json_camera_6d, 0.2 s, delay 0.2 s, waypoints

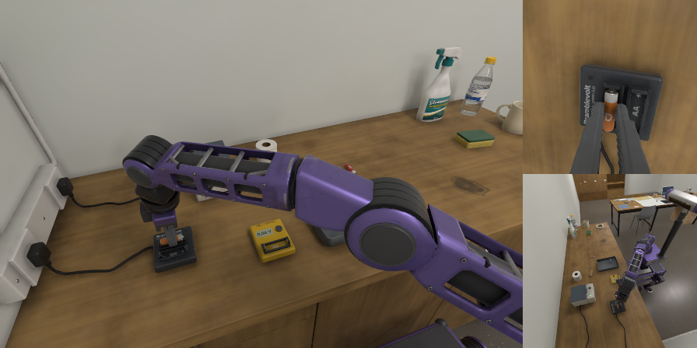R -200 140 631, -11 66 75, 30 74 -61, 13. Camera 532, -5 -80 -60
{"arm": {"position": [-0.200, 0.140, 0.631], "rotation": [0.948, -0.160, 0.275, 0.300, 0.737, -0.606], "gripper": 0.013}}

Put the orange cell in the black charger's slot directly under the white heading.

{"arm": {"position": [-0.201, 0.140, 0.630], "rotation": [0.948, -0.146, 0.284, 0.295, 0.740, -0.605], "gripper": 0.015}}
